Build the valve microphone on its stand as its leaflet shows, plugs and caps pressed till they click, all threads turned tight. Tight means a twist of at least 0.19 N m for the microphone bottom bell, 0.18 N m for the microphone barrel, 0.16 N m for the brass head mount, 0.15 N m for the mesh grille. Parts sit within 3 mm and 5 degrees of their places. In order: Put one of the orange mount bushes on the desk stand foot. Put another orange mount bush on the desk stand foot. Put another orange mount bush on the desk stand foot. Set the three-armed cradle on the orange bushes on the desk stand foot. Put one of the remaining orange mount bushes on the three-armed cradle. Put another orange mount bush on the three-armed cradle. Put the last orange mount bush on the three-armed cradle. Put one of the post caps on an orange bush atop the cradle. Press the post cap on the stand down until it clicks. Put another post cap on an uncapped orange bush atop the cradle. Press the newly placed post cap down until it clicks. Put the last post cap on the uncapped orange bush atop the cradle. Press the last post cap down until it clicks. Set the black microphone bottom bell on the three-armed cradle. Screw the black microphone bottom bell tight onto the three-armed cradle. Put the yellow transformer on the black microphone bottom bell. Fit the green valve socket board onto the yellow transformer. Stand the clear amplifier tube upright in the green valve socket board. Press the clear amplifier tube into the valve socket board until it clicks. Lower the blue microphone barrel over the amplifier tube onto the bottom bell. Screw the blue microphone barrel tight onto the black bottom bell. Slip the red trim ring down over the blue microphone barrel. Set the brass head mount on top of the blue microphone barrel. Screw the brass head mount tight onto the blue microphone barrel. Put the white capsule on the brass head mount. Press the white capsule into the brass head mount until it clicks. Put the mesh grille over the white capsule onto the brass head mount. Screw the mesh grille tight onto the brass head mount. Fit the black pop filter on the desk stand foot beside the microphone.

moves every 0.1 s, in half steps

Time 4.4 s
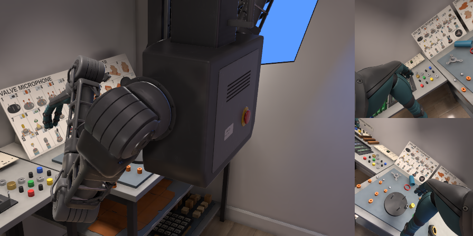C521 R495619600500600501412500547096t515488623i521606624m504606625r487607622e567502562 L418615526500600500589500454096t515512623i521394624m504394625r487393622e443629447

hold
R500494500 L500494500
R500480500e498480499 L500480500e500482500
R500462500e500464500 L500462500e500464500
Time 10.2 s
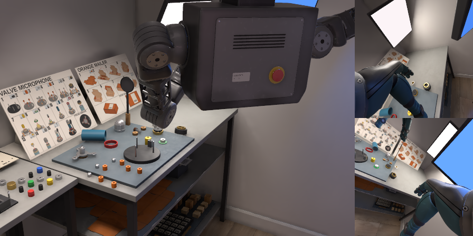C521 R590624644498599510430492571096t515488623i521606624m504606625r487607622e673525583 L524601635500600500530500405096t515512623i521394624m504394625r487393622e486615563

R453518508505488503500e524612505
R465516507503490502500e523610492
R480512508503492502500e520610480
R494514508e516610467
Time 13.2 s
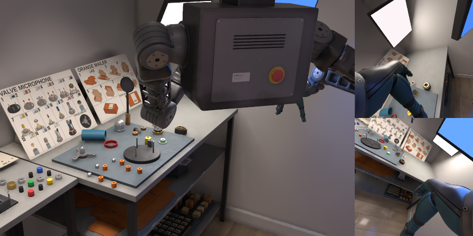C521 R623642632500600500427500568096t515488623i521606624m504606625r487607622e673588533 L524601635500600500530500405073t515512623i516396624m505454586r490458585e486615563

Lm501504486r501507474
Lm500502493r500502493
Lr500500496
L493508493501502498500t500490501i500510501m500500497r500499496e483504496
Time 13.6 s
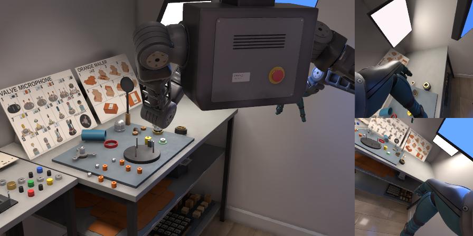C521 R623642632500600500427500568096t515488623i521606624m504606625r487607622e673588533 L524601635500600500530500404071t515512623i515395624m506457575r490460568e486615563

L481522479501506496500t500488501i500511501e452514481
R500500500 L462542460502510494500t500486501i500514501e433528452
L448560443501512491500t500488500i500513500e405534427
L440572432501514491500t500487500i500513500e386530406
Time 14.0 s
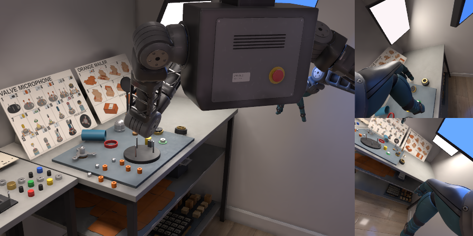C521 R623641632500600500427500568096t515488623i521606624m504606625r487607622e673588533 L516610627505600502523500403044t515494624i515414625m506456574r490460566e473620554

L437574430500516490500t500488500i500512500e391526388
L436574432501518488500t500489500i500512500
L437574430501518488500t500490500i500505500
L437574430501516488500t500493500i500505500
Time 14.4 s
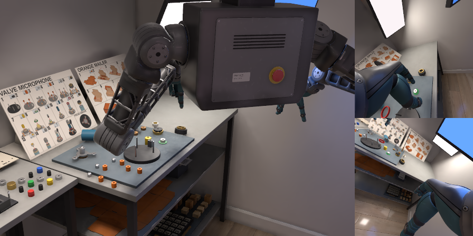C521 R623641632500600500427500568096t515488623i521606624m504606625r487607622e673588533 L504625612513599502510500401025t515481624i515426625m506456574r490460566e453624528

L436574432501516488500t501493499i501511498m500500499r500500499
L436574432501516488500t500499500i500503500m500501500r500501500
L436572432500516490500t501485497i501514497m500500499r500500499
L436572432498516489500t499501500i499496501m500500501r500500501
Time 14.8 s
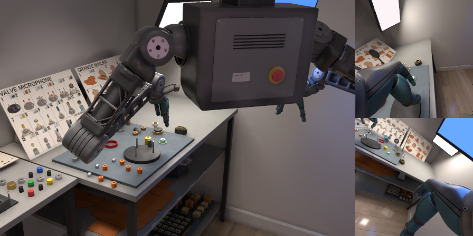C521 R623641632500600500427500568096t515488623i521606624m504606625r487607622e673588533 L491640598520598500499500400010t516471623i516437624m506457574r490460566e438615500

L437572433498516489500i499495501
L436574432501516488500m500500501
L436574432501516488500
L437574433498516489500r500500499
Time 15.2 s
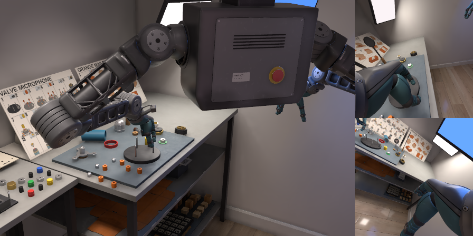C521 R623642632500600500427500568096t515488623i521606624m504606625r487607622e673588533 L478655584528596497487500401020t515478624i515429625m506457575r490460567e424595482

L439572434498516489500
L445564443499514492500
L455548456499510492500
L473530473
